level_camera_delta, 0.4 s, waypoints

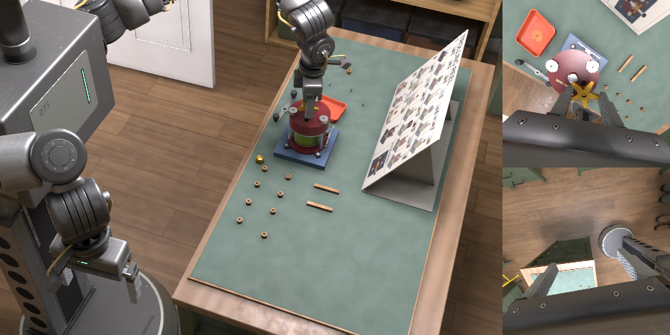R -232 960 570, 0 100 0, -96 0 27, 110. L 169 1219 1267, 0 100 0, 0 0 -100, 47. Base. Camera 1418, 1 76 65, 100 -2 0

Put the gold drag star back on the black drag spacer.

R500500500 L500510500500500500492 B500500500
